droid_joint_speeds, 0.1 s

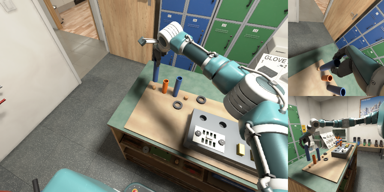R joints 83 -2 -82 58 60 -61 33, 669 192 230, 0 1 -100, 87 50 1, 25, tips 15 26 124, 24 66 125, 7 67 125, -10 42 56, -22 42 51. Torso joints 808. Base. Camera 124 30 662, 56 25 -79, 40 -92 0

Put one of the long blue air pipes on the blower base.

[0.08, 0.48, 0.07, 0.81, -0.13, -0.22, 0.36, 0.89, 0.000, 0.000, 0.000, 0.000, 0.000, 0.000, 0.000, 0.000, 0.000, 0.000, 0.000, 0.000, 0.000, 0.000, 0.000, 0.000, 0.000, 0.000, 0.00]
